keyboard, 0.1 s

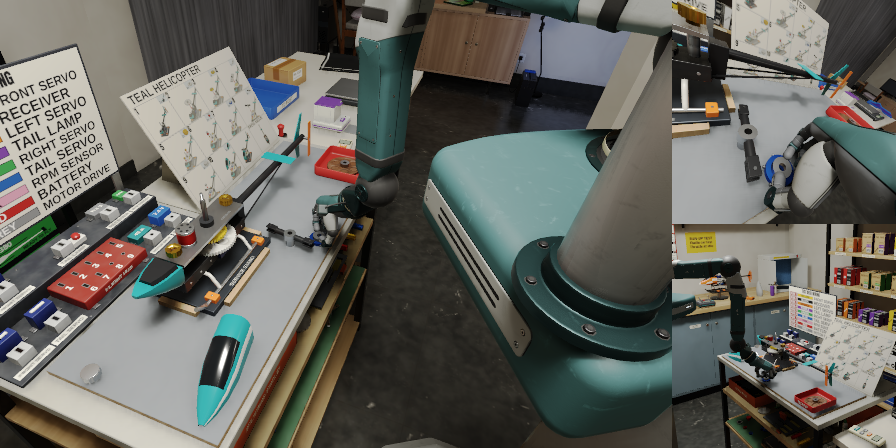R -11 583 673, -24 97 -9, -32 0 95, 13, tips 17 26 106, 17 65 108, 6 44 69. Base. Camera 604, 3 63 78, 100 -5 0

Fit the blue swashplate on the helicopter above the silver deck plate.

> a5 r19 s2 q1 x2
